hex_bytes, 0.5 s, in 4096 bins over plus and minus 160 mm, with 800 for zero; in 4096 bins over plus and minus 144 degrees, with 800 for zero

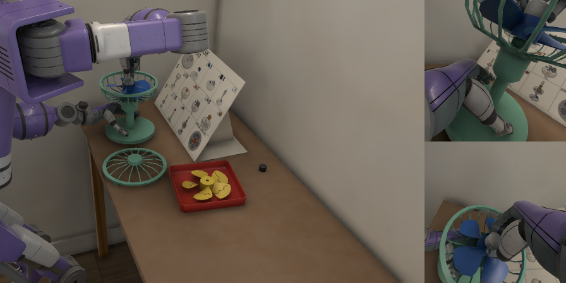R -228 619 1326, 0 100 -1, -10 1 100, 23, tips 15 28 124, 24 65 125, 6 66 125, -10 43 56. L -224 781 1324, 86 49 -9, -21 19 -96, 96, tips 18 6 123, 21 -106 124, 4 -106 125, -13 -107 121. Base. Camera 822, 4 53 85, 100 -7 0

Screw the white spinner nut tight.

7F18117F67FD803B4EE777F478E83480083481880283D824800800800800800800800800800000800800800800800800800800800800800800800800800
